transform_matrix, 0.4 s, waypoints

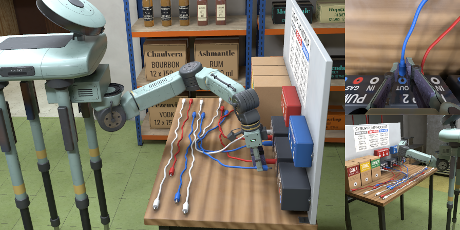R 779 -222 69, 21 -2 -98, 9 100 0, 17. Base. Camera 581 -1541 889, -6 90 -42, 100 5 -5
matrix: -0.974 0.090 0.207 0.779 0.088 0.996 -0.019 -0.222 -0.208 0.000 -0.978 0.069; gripper: 0.017
base: 0.000 0.000 0.000

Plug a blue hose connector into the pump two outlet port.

matrix: -0.974 0.090 0.207 0.785 0.088 0.996 -0.019 -0.222 -0.208 0.000 -0.978 0.070; gripper: 0.000
